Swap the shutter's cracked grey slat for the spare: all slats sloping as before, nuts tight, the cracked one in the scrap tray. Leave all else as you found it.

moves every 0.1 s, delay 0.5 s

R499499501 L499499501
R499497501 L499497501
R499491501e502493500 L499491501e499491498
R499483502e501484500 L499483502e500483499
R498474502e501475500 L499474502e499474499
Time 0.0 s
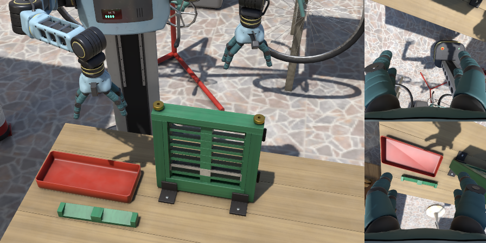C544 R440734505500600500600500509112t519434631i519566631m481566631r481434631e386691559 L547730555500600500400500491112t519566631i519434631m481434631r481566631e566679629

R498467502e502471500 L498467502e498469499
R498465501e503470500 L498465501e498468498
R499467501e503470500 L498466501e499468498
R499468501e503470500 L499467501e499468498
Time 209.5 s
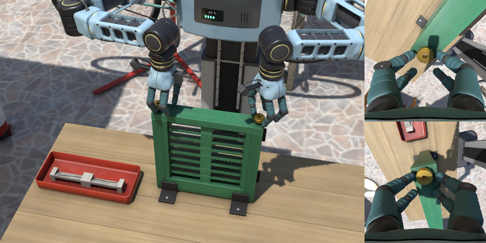C544 R486723499500600500517500598033t518476631i519525632m481524631r481476631e426682545 L552723488500600500436500577033t519524631i519475632m481476631r481524631e625678508

R489499507500419500500 L488499496500419500500
R488499504500419500500 L490499493500419500500
R488500501500418500500 L492500492500419500500
R488500498500418500500 L495500490500418500500
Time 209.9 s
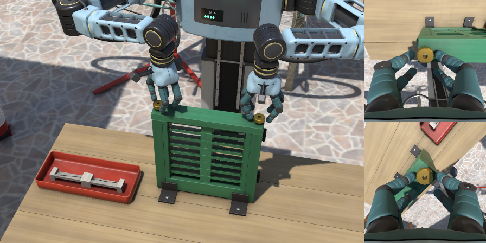C544 R485723502500600500435500576033t518476631i519525632m481525631r481476631e424683547 L548723489500600500400500499033t519524631i519475632m481476631r481524631e622677507

R489500495500418500500e498499503 L497500489500418500500
R490499493500418500500 L500499488500418500500
R492499492500419500500 L503499489500419500500
R494500490500419500500 L506499489500418500500
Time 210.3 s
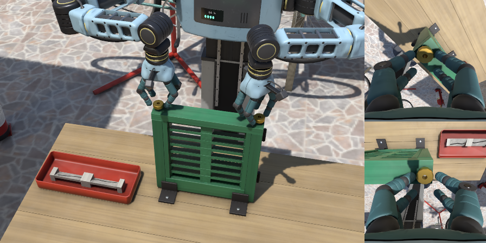C544 R481723504500600500400500500033t518476631i519525632m481525631r481476631e422684550 L544723488500600500436500423033t519524631i519475632m481476631r481524631e618675505

R497500489499419500500 L508500491500419500500
R500500488499418500500 L510500492500418500500e505497503
R503499489499422500500 L511500495500423500500e506494504
R503499493500442500500e505498493 L509499497500443500500e505496503
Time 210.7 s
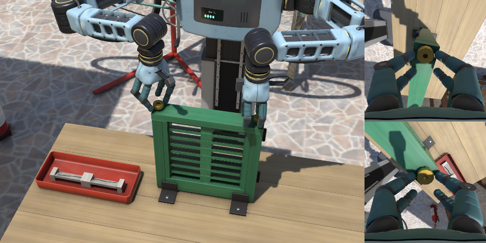C544 R477723502500600500445500416033t518476631i519525632m481525631r481476631e421684551 L544723484500600500529500404033t519524631i519475632m481476631r481524631e617674505

L506499500500466500500
hold
hold
hold
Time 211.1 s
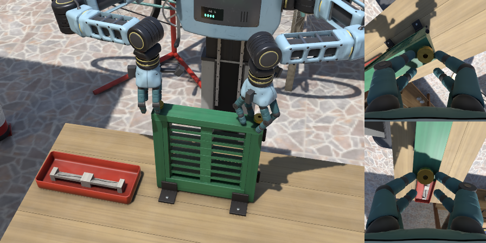C544 R477723498500600500528500404033t518476631i519525632m481525631r481476631e422684549 L546723481500600500592500461033t519524631i519475632m481476631r481524631e619673505

hold
Rt500505500i500494499m500495500r500505500 L500499501t500495500i500506500m500505500r500495500
R500499500m500490500 L500499501500501500500
R500499501499501500500t500505500i500494500r500505500 L500499501500502500500t500495500i500506500m500505500r500495500
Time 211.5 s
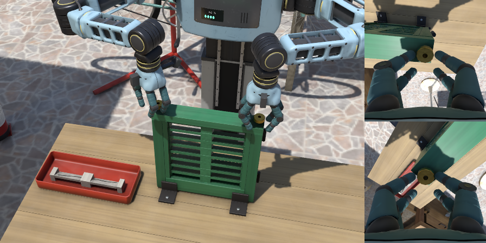C544 R477723497500600500554500416033t518476631i519525632m481525631r481476631e423683548 L548723480500600500599500489033t519524631i519475632m481476631r481524631e620673506

R500499501499502500500t501500500i500500499m500496500r500505500 L499499501500503500500t500501500i500501500m500505500r500495500
R500500502500505500500m500497500r500505500 L499500501500505500500i500501499m500505500r500495500
R499500503500512500500t500505499i500493498m500496499r500505499 L498500501499511500500t500496499i500507498m500504499r500496499
R499500506500530500500t500511496i500483495m500487495r500512495 L496500503499530500500t500488497i500516495m500511496r500489496
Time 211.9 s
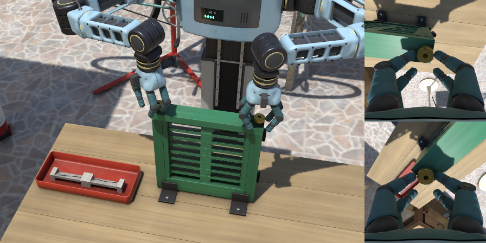C544 R477723497500600500555500416027t518479631i519523631m481521631r481479631e423683548 L548723480500600500599500489028t519522631i519478632m481479631r481521631e620673506

R498499509500550500500t500516494i500476491m500481491r500518491 L493499505500550500500t500483494i500523491m500518491r500482491
R499499511500565500500t500516494i500476491m500483492r500517492 L491499507500565500500t500483494i500524490m500518492r500482492
R500499513500573500500m500490495r500510495 L491499509500573500500t500483494i500525490
R503499513500576500500 L493499511500576500500
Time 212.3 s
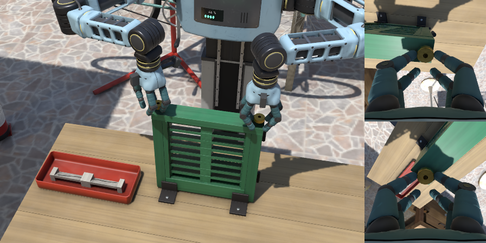C544 R477723497500600500551500414027t519479631i519522631m481515631r481484631e423683549 L547723480500600500599500484027t519522631i519479631m481484631r481516631e619673506

R505499512500577500500 L495499512500577500500
R507499511500577500500 L497499513500577500500e500500500
R509499510500577500500e500497499 L500499514500577500500
R510499508500577500500 L502499513500577500500
